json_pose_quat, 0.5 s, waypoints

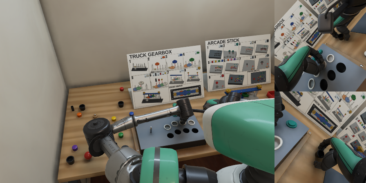R 594 -53 15, 1 0 -100, 95 31 0, 48, tips 16 15 124, 23 78 126, 6 78 125, -10 40 66, -22 39 60. L 504 91 66, 6 -1 -100, -100 5 -6, 6, tips 15 -36 123, 23 -56 124, 6 -58 124, -9 -40 66, -21 -39 60. Base. Camera -183 212 789, 77 11 -63, 12 -99 -2
{"right": {"position": [0.594, -0.053, 0.015], "rotation": [0.003, 0.589, 0.808, 0.000], "gripper": 0.048, "thumb": [0.016, 0.015, 0.124], "index": [0.023, 0.078, 0.126], "middle": [0.006, 0.078, 0.125], "ring": [-0.010, 0.040, 0.066], "little": [-0.022, 0.039, 0.060]}, "left": {"position": [0.504, 0.091, 0.066], "rotation": [0.022, -0.687, 0.726, -0.024], "gripper": 0.006, "thumb": [0.015, -0.036, 0.123], "index": [0.023, -0.056, 0.124], "middle": [0.006, -0.058, 0.124], "ring": [-0.009, -0.040, 0.066], "little": [-0.021, -0.039, 0.060]}, "base": [0.000, 0.000, 0.000]}

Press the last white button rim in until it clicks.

{"right": {"position": [0.595, -0.052, 0.021], "rotation": [0.002, 0.589, 0.808, -0.001], "gripper": 0.027, "thumb": [0.015, 0.027, 0.125], "index": [0.023, 0.066, 0.126], "middle": [0.006, 0.067, 0.126], "little": [-0.021, 0.039, 0.060]}, "left": {"position": [0.503, 0.096, 0.075], "rotation": [0.017, -0.687, 0.726, -0.016], "gripper": 0.059, "thumb": [0.015, -0.007, 0.124], "index": [0.025, -0.089, 0.125], "middle": [0.006, -0.086, 0.126], "little": [-0.021, -0.039, 0.059]}}
